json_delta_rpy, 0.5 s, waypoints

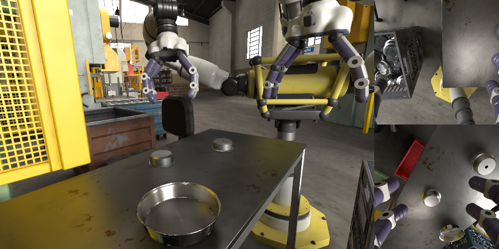R 602 -555 207, 21 11 -97, -13 99 8, 131, tips 29 -83 235, 29 73 235, -29 73 235, -29 -73 235. L 668 -98 215, 0 0 -100, -49 -87 0, 202, tips 29 117 235, 29 -117 235, -29 -117 235, -29 117 235. Camera 1321 -304 257, -94 -25 -22, -25 97 -3

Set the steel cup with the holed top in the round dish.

{"right": {"position": {"x": -7.8, "y": 80.9, "z": -29.5}, "rotation": {"roll": 1.8, "pitch": -7.9, "yaw": 18.9}, "grip": 0.49, "thumb": {"thumb_x": 0.0, "thumb_y": 19.3, "thumb_z": 0.0}, "index": {"index_x": 0.0, "index_y": -15.5, "index_z": 0.0}, "middle": {"middle_x": 0.0, "middle_y": -15.6, "middle_z": 0.0}, "ring": {"ring_x": 0.0, "ring_y": 15.6, "ring_z": 0.0}}, "left": {"position": {"x": 0.0, "y": 0.0, "z": -0.1}, "rotation": {"roll": -0.1, "pitch": 0.0, "yaw": 0.0}}}
